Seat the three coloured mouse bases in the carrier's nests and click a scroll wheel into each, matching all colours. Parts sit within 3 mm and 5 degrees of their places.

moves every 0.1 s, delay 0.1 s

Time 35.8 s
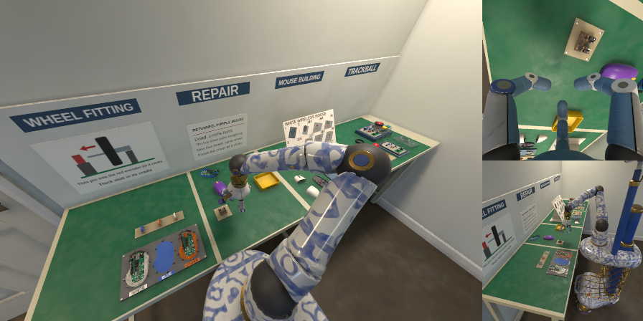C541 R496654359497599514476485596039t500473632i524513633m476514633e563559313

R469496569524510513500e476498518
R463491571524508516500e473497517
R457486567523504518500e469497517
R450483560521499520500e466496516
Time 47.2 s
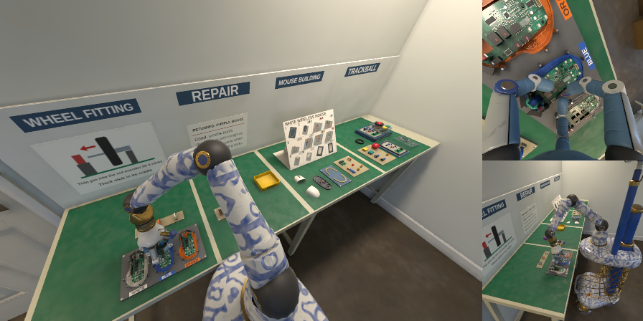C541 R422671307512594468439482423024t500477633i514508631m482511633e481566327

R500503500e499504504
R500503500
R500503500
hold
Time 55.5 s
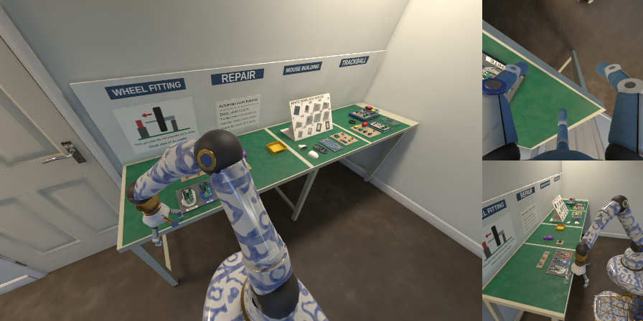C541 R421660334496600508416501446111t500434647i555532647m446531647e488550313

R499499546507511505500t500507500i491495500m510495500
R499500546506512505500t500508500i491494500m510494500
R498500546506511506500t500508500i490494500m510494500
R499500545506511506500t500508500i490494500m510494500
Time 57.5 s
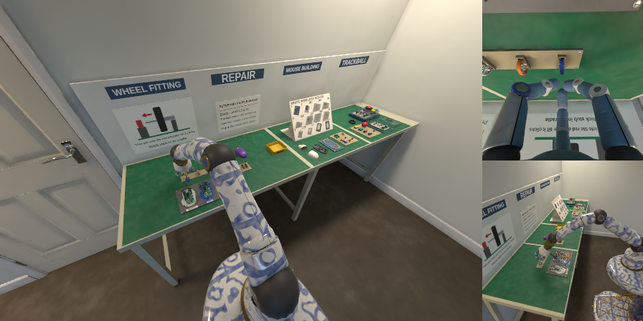C541 R419663417478587545403475501007t500485644i508505643m492505643e484574336

hold
hold
R501504498
R502509497
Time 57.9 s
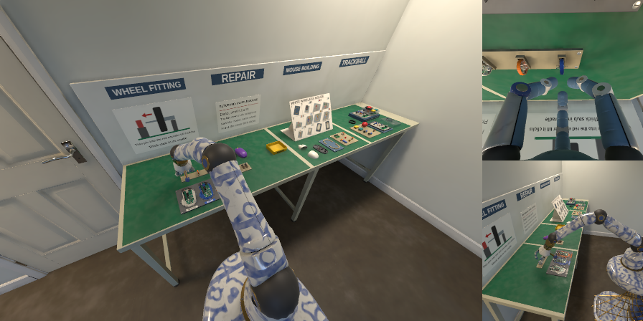C541 R419663416478586545403475501019t500482646i515509646m485509646e484574336

R502509498
R501507499
R500505500
R500505500
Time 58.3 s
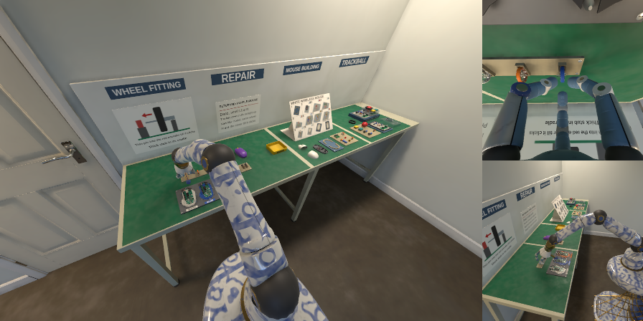C541 R419667416478586545403475501020t500482647i515509647m484509646e483575336

hold
hold
Rt500503500i498499500m502499500
Rt500505500i496498500m504498500
Rt500505500
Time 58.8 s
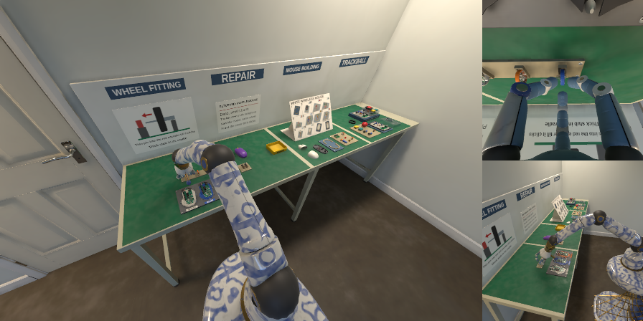C541 R420668416478586545403475501019t500483647i515509647m485509646e483575336

Rt500504500i496497500m504498500
Rt500503499i496498498m504498498
Rt500501500i498499500m502499500
Rt500502499i497498499m503498499
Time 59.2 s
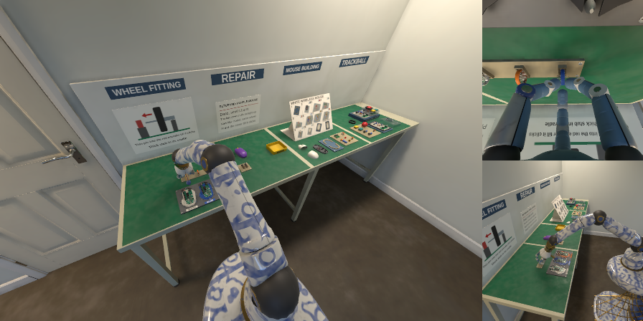C541 R420668416478586545403475501009t500488647i511506647m489506646e483575336

Rt500505498i494496497m506497497
hold
Rt500505498
Rm501499499
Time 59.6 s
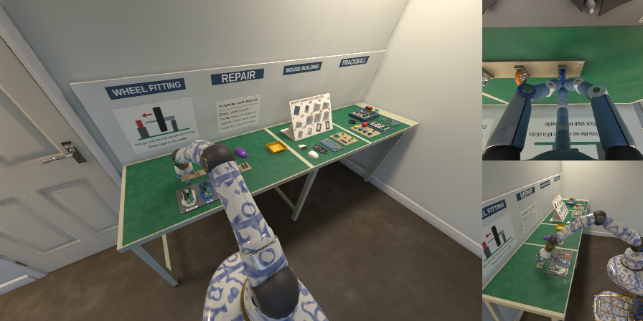C541 R420668416478586545403475501003t500489646i509506646m494504644e483575336

hold
Rt500503499i497496498m500500501
hold
R500497499m500500501
R501494499t500502499i498496498m499500500
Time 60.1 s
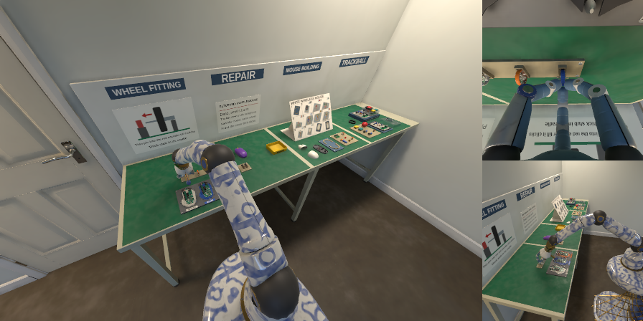C541 R420668416478586545403475501003t500489646i509506646m494504644e483575336

R503491498i499497499m498501501e507495501
R506490497t500501499e509492499
R514488493i500498499m498501501
R522487487m498501501
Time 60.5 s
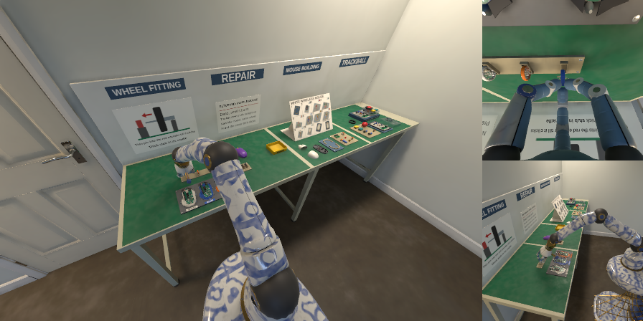C541 R421664414478586545403475501005t500489646i510506646m493504645e485573335

R532490481i499497499m499500500
R540494478t500503499i497496498m501499499
R542498476t500504498i495496497m503498498
R540500477
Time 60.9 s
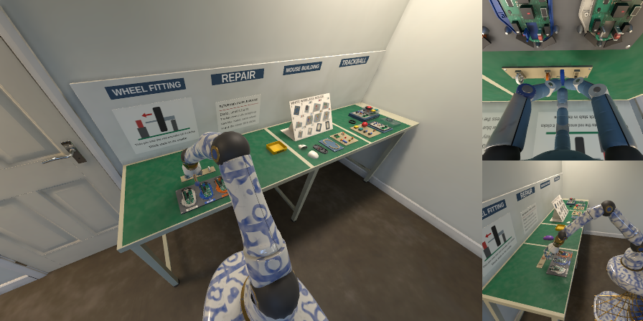C541 R436660406478586546403474501005t500489646i510506646m492504645e493561329

R532502482
R522503487i496495498
R512503494t500504498i495495497m502499499
R504501498
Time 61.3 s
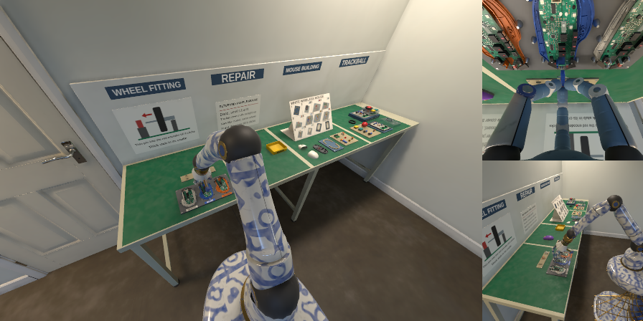C541 R447661399478586545403474501003t500490646i510506646m494503644e499553323

hold
hold
hold
R499503500t500504499i496495498m501500500
R499506500500500499500
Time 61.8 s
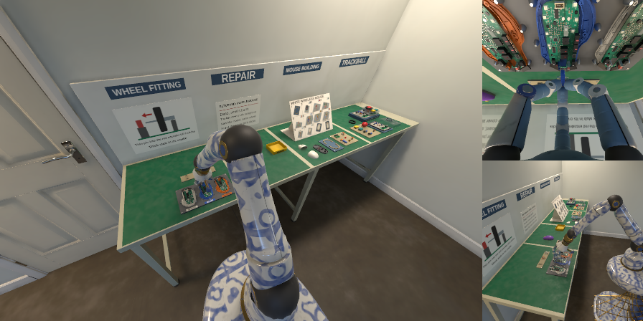C541 R448662399478586545403475501003t500490646i509506646m495503644e499553323

R499506500
R500505500t500503499i497495498m499500500
R500504500t500502499i498496499m498501501
R500504500t500501499i499497499
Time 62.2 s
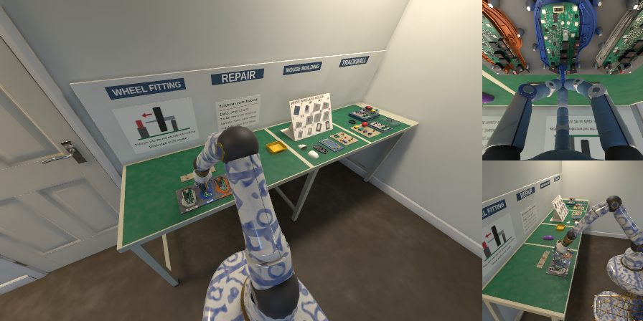C541 R448664399479587545403476501003t500490646i510506646m494503644e497554323

Ri499498499m497501501
R501501500500501500500t500501499i500498499m498501501
Ri500499499m498501501
Ri499498499
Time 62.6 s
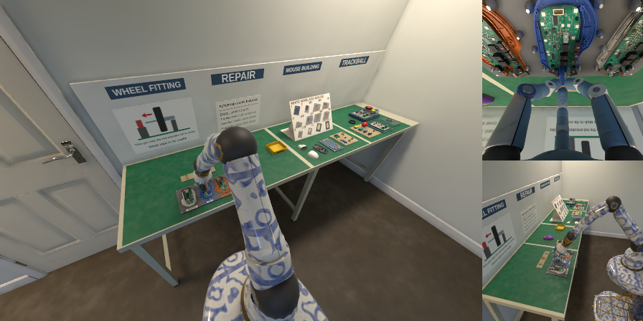C541 R448665399479587545403476502006t500489646i511506647m492505645e496554323

Rt500502499i497497498m501500499
Rt500503499i496497498m502499499
Ri495497498
Rm502499499
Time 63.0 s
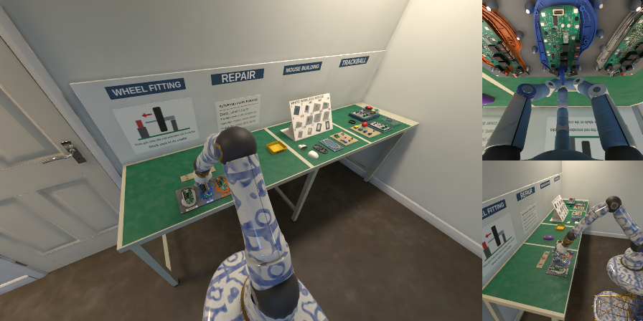C541 R448665399479587545403476502005t500489646i510506646m492504645e496554323

Rt500503498
Rt500503499i497496498
Rt500502499i499496498m499500500
R500500500499501502500m499501501
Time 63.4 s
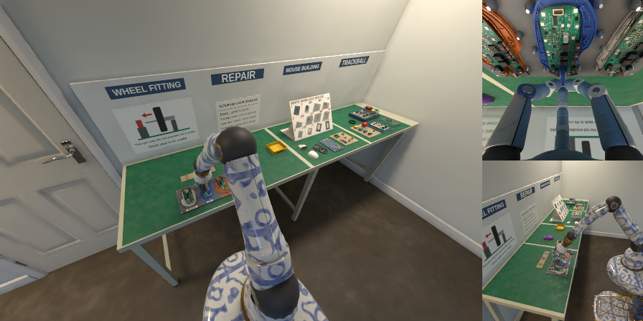C541 R448665399479587545403476502004t500489646i509506646m493504644e496554323

R501500501499502503500i499497499
R502501502i498497499
R502501501500501501500
R501501500i497497498
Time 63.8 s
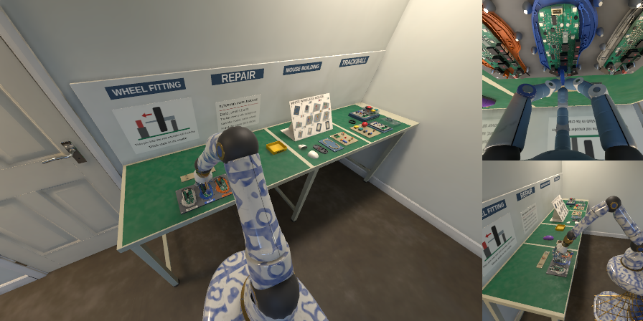C541 R448665399478586545404473504005t500489646i510506646m492505645e497555324

R501502500
R500503500
R500502500i498497499
hold
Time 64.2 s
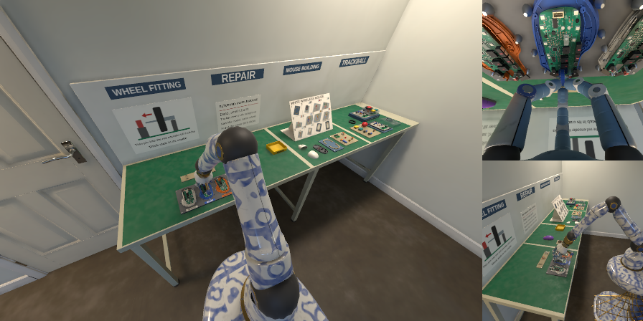C541 R448666399478586545404473505005t500489646i510506646m492505645e497555324

R499500500500499500500
R499500499500497500500
R499500499500496500500
R499500500500502500500t500502499m499500500
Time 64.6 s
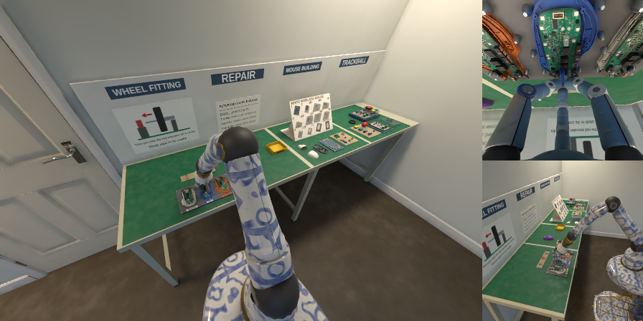C541 R448666399476586544404473502005t500489646i510506647m492505645e497555325

R499501500500507500500i499497499
R499500499500502500500
R500500499500494500500
R500501500500499500500i498498498m501500500
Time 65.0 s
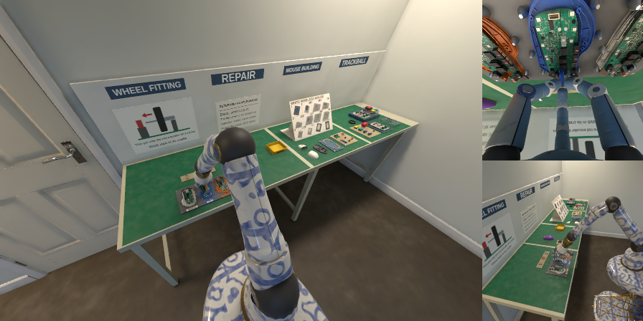C541 R448666399478586545404473505006t500489646i510506647m492505645e496555324

R499501500500506500500i497497498
R499500500500501500500m501499499
R500500500500494500500t500503499m501499499
R500501500499499500500
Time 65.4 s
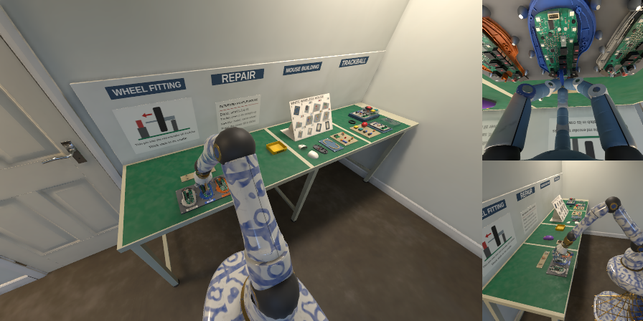C541 R448667399477586545404473504005t500489646i510505646m493504645e496555324

R499501500499506500500
R499501500500501501500
R499500500500494501500
R499500500500499500500
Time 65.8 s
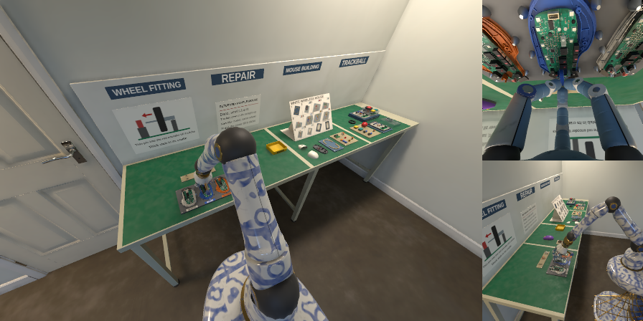C541 R448667399477587545404472504004t500489646i510506646m493504644e496555324

R498500500500506500500
R498500499500501500500
R499500499500494500500
R500501500500496500500
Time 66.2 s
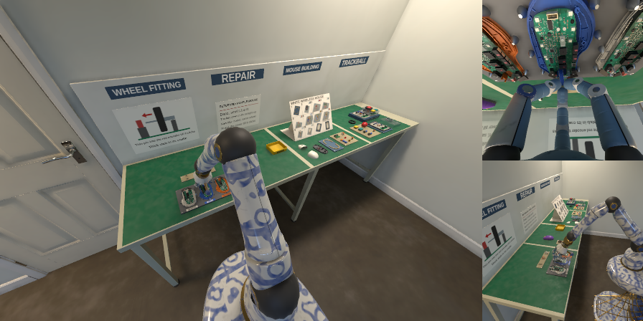C541 R448667399477587544404473504004t500489646i510505646m493504644e496555324

R499501500500502501500
hold
hold
R499500500500501500500
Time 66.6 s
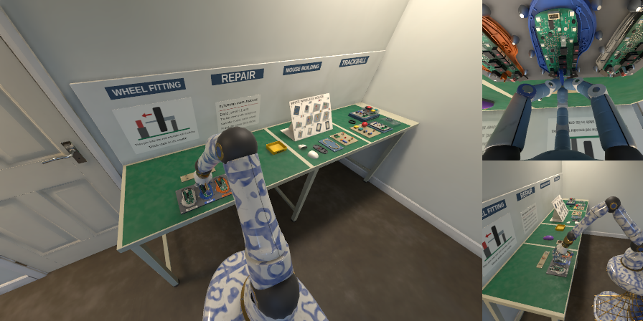C541 R447667399477586545404472504004t500489646i510505646m493504644e496555325

hold
hold
hold
R500500500i498498499
hold
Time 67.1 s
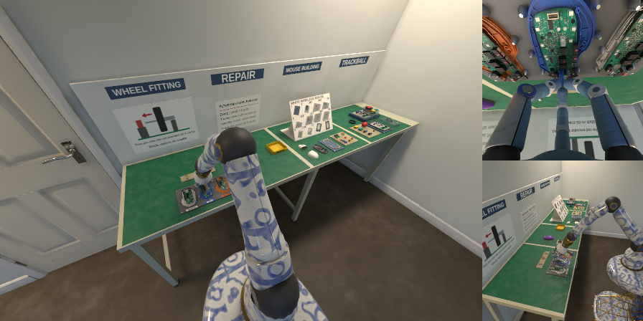C541 R448667399477586545404472505004t500489646i510505646m493504644e496555324

hold
R500499500
hold
hold
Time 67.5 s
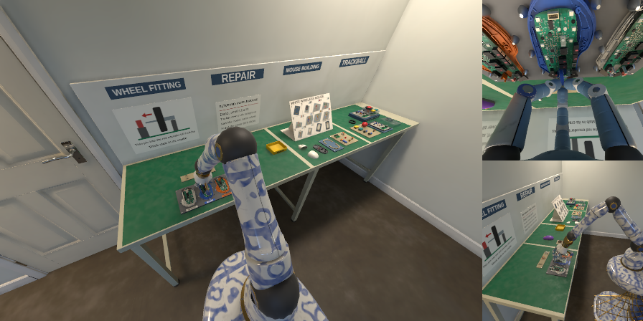C541 R448666399477586545404472505004t500489646i510506646m493504644e496555324

Rt500502499i498497499m499500501
hold
hold
Ri499498499m500501500
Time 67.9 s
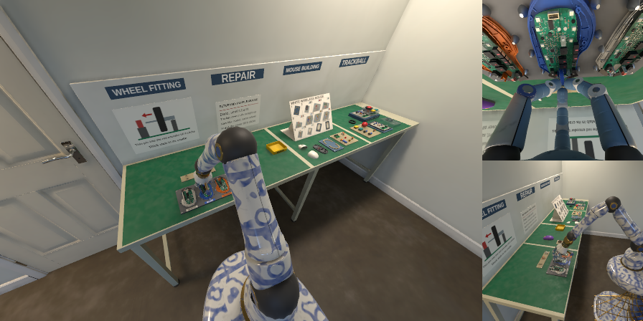C541 R448666399477586545404472505005t500489646i510506647m492504645e496555324

Rt500502499m500501500
Rm499501500
Rt500501499
Rt500502499
R500500500500501501500i498498499m501500500
Rt500504499i497497498m502499499
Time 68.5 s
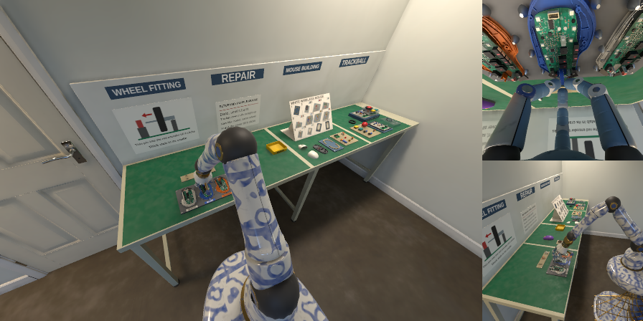C541 R448666399477586545404472505006t500488646i510506647m491505645e496555324

R500499500499497501500
R499499500499495501500
R499501500500503500500i497497498
R498501500500511500500t500502499
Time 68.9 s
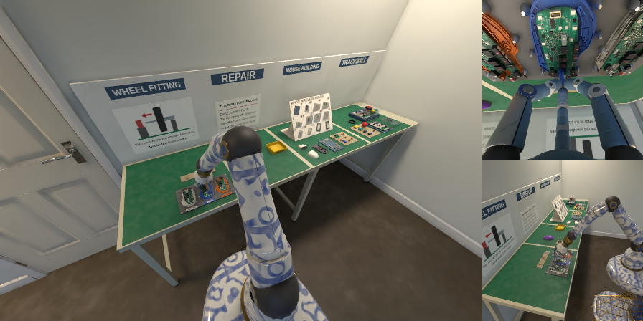C541 R447666399475586543404471503004t500489647i510506646m493504644e499555325

R499500499500502500500i499498499m499500501
R500500500500492500500t500501499m498501501
R501500501500498500500i500499500
R499501500500508500500
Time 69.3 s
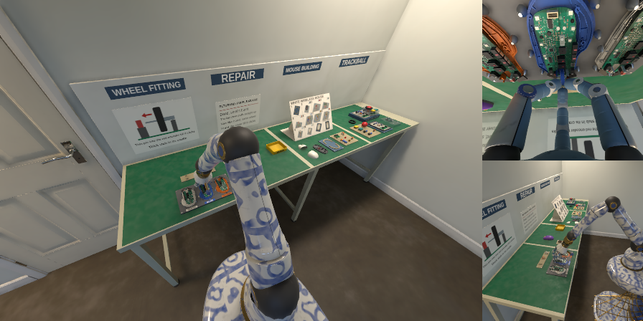C541 R447666399476587544404471504006t500489646i510506646m492505645e497555325

R499501499500502500500i498497499
R500500499500492500500t500503499i497497498m502499499
R501500500500498500500
R499500500500508500500i497497498
